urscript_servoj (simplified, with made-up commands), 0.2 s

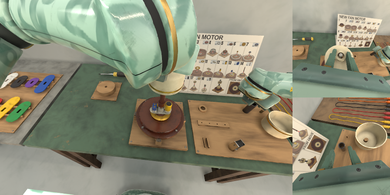R joints 112 58 -123 113 -164 106 89, 517 -417 104, 34 -58 -74, -87 -50 -1, 42. L joints 112 14 -78 129 101 -127 -41, 435 -24 322, 77 -21 -60, -27 -96 0, 31. Torso joints 290. Base. Head 6 50. Camera 162 8 496, 64 6 -77, 10 -100 0
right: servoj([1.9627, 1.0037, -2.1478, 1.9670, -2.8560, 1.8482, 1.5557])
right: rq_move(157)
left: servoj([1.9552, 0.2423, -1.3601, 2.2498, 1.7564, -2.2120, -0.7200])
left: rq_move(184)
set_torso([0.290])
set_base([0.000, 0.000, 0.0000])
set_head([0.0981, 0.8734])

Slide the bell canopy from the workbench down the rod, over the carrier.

left: servoj([1.9419, 0.2429, -1.3725, 2.2567, 1.7382, -2.2108, -0.7155])
left: rq_move(207)
set_base([0.000, 0.000, 0.0001])
set_head([0.0998, 0.8739])
